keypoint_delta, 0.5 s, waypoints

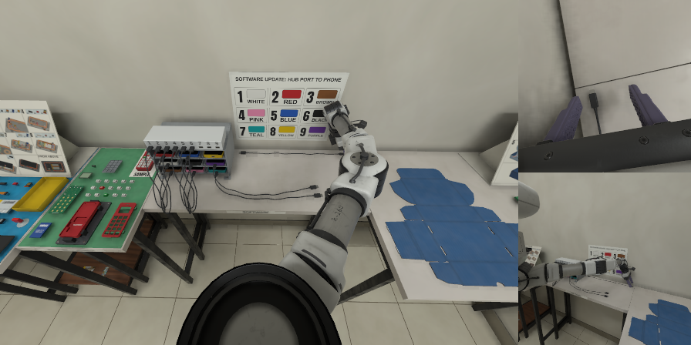R 385 571 629, 49 87 1, -2 2 -100, 67. Base. Head 0 49. Camera 614, 0 75 66, 100 0 0

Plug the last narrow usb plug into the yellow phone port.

R499530500499499499501499499 B500500500 E499500
